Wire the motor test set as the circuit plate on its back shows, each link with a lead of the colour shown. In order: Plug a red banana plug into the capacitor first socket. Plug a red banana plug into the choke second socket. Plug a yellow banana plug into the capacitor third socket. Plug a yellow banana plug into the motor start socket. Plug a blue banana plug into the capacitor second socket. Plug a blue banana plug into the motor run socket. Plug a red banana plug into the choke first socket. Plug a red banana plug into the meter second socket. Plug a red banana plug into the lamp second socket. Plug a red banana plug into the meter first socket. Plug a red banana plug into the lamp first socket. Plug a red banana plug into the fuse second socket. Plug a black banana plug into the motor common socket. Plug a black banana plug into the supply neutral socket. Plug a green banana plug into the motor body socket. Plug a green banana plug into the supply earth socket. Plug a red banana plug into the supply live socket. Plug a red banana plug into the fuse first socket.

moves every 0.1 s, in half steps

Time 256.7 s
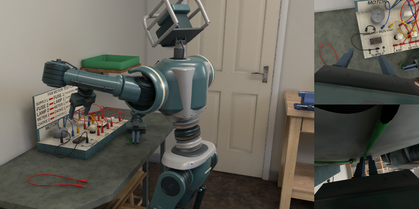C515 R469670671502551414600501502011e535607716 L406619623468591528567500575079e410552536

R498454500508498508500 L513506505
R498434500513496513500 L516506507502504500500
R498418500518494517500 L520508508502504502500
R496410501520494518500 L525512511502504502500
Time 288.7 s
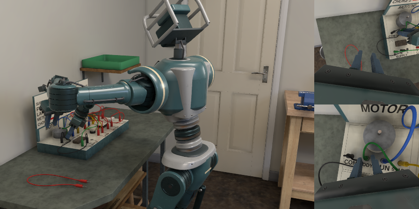C515 R383656653450587499499500600026e478589680 L384619589468591528566500575026e425564503

R508488498
R515472501
R523454501
R536438506500504500500
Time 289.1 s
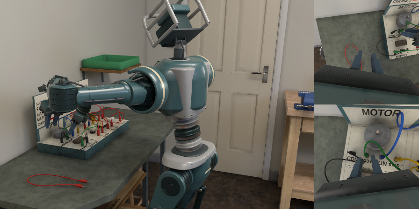C515 R387649653450587499499500600026e480586685 L384619589468591528566500575026e425564503

R550436514500508498500e525452558
R566438522499514496500
R580438529499520494500
R589442534499524494500
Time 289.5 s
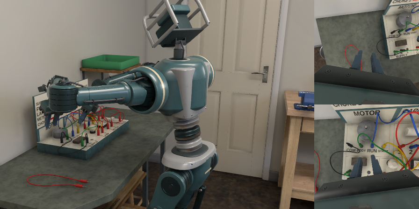C515 R401635658452588505511500599026e487577698 L384619589468591528566500575026e425564503

R596446536499526494500
R600450537499526494500
R603452539498528492500e559464553
R600458537498528492500e559464546
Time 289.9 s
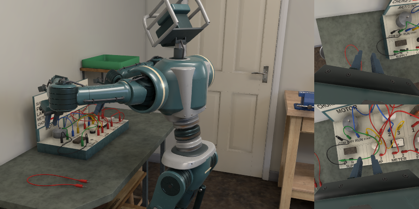C515 R422624666457589513529501596026e499570710 L384619589468591528566500575026e425563503

R598462536499526494500
R585474530499522494500
R558482520499516496500
R531490512499510496500
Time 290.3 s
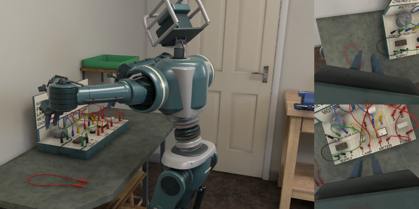C515 R438619671461590518542501591026e509565717 L384619589468591528566500575026e425563503

R511496506
R502500502
hold
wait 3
R500502500
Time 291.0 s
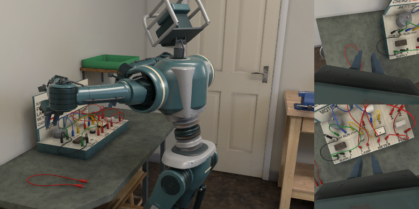C515 R438619672462591518543500590026e510565717 L384619589468591528566500575026e425563503

hold
hold
hold
B500502502
B500507508
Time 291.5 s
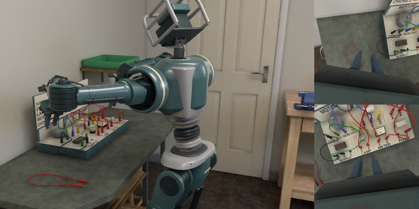C515 R438619671462591518543500590026e510565717 L384619588468591527566500575026e425563502

B499513516
B498521525
B497527532
B496531537
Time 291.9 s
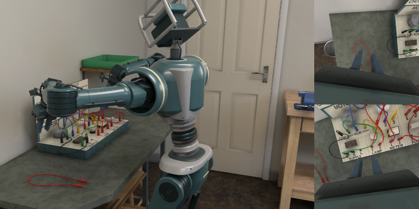C515 R428619656461591515536500593026e498565709 L380619569466591525560500580026e427563489

B496533539
B496534540
B496534540
B496531537
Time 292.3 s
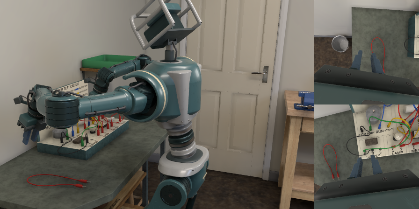C515 R415619631459591510524500597026e479565692 L378619539463591521550500587026e434563466

B497528533
B498521525
B498515518
B499508510
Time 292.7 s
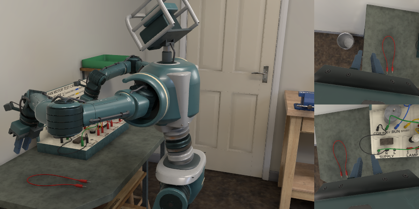C515 R409619616459591507518500598026e467565679 L378619521462591519544500590026e440563450

hold
hold
hold
hold
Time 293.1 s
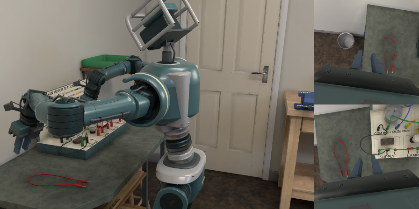C515 R409619616459591507518500598026e466565678 L378619522462591518544500590026e441563449

hold
hold
hold
R504510489500500500524 L511506504498500492524
R507522476 L525514509496500480500
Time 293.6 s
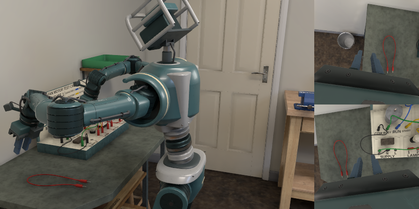C515 R409620615458591507518500598029e466565678 L379619522464591518544500590031e440563449

R513540458 L547526516490500463500
R517550449 L565536525485498450500
R516546453 L578542530483498442500
R512530469 L585542530482498436500
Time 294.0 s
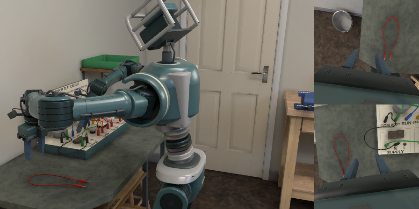C515 R412629605459591507518500598050e460571672 L392626526495600509542494591050e431561457

R507514484 L583540533481498434500e439492567
L578540538480496437500
L566540547481494441500
L554540558482494445500
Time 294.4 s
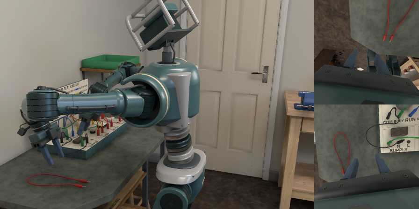C515 R413630603458591507518500598050e459572671 L408634534540592495535490593050e418562472

L538542569481492449500
L526546578479490451500
L514550575478490458500
L508556566479492462500
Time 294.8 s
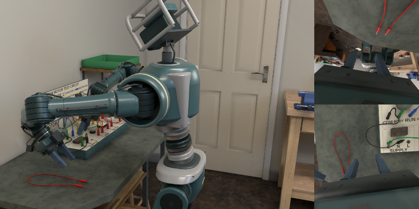C515 R413630604458591507518500598050e459572671 L414644549569571486526494596050e408573497

L504562548482494465500
L503562530485496470500e506570593
L501548514490498482500
L499530506494498491500
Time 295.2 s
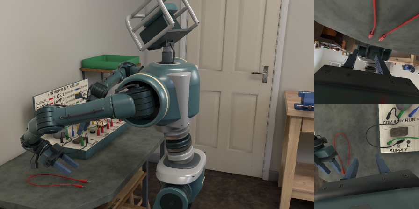C515 R413630604459591507518500598050e459572671 L415656556583552481523499597050e409588516

L500516500497498497500
L500506498500500498500
hold
hold
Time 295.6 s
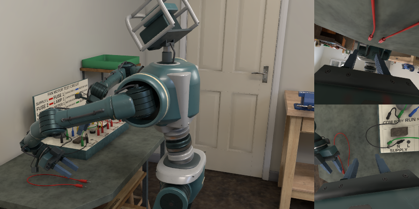C515 R413630604458591507518500598050e459572671 L415658556585549481522500597050e410590518

hold
hold
L504506501500500502472
L510514500
L518526498500502500500
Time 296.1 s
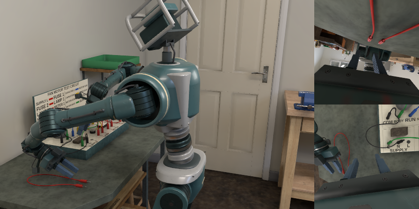C515 R413630604459591507518500598050e459572671 L417660556584550480523500597033e410590518

L524538499
L522544499500502500500
L518546498
L508538500
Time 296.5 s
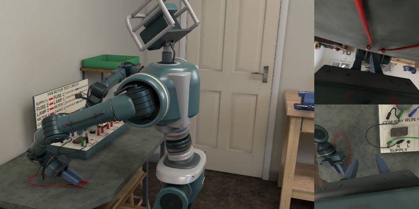C515 R413630604459591507518500598050e459572671 L421669556584550479524500597022e411596519

L504530501
L500518500
L500510500
hold
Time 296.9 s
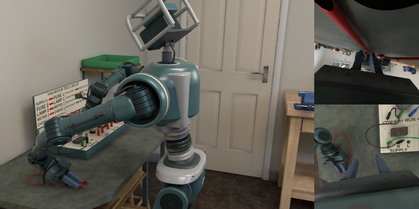C515 R413630604458591507518500598050e459572671 L421672556584550479524500597022e413599521

hold
R500502500500500500540 L500502500500500500478
hold
hold
hold
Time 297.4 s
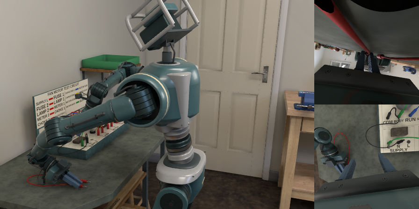C515 R413630604458591507518500598072e459572671 L421672556584550479524500597012e413599521

hold
hold
hold
hold
R500500498 L500496500
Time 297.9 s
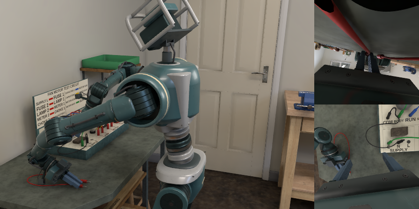C515 R413630603458591507518500598090e459572671 L421672556584550479524500597011e413599521

R503502495500498502500 L500486500501500504500
R507504492 L500466498504502507500e484458473
R508504490500496500500 L498440498505502513500
R508504488500496500500 L498420500508502519500
